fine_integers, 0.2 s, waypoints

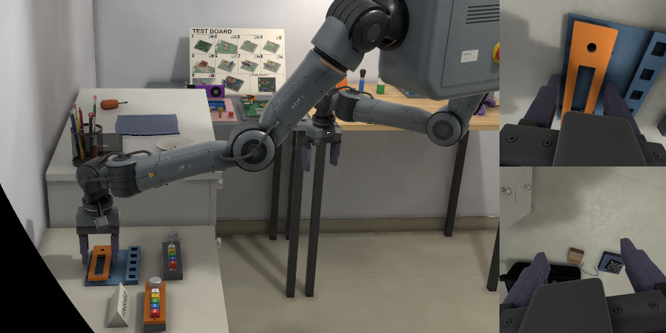R 463 -26 874, 0 0 -100, 0 -100 0, 94. L 305 730 829, 0 0 -100, -42 -91 0, 58. Base. Camera -1063 1198 1641, 78 -50 -37, -52 -85 4
46268,-2648,87353,-31415,0,-4,9400,30488,72987,82893,-30672,6788,6,5773,0,0,0

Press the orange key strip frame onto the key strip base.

46231,-2618,87365,-31414,3,-4,9400,30513,72976,82493,-30661,6796,-1,5774,-1,-6,-1
